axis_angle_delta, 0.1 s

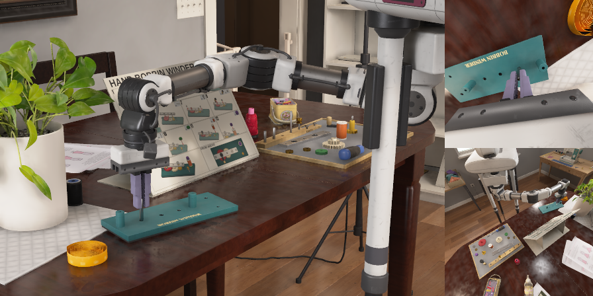R 266 634 61, 2 1 -100, -20 98 1, 7. Base. Camera -1139 999 583, 90 -35 -27, -37 -93 -1

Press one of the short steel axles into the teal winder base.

position: 0.0 0.0 -0.6; gripper: 0.0
base: 0.0 0.0 0.0
